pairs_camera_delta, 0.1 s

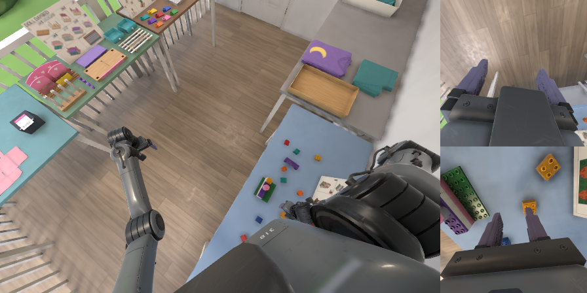R 361 351 814, 0 32 95, 73 65 -22, 44. L -397 30 784, 0 32 95, 85 -50 17, 94. Base. Camera 1731, 0 -32 -95

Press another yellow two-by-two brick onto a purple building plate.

R: position x=+12 y=+34 z=+10 rotation rx=+0.0 ry=+0.5 rz=+1.4 | L: position x=+0 y=+0 z=+0 | base forward=+0 left=+0 turn_left=+0.0
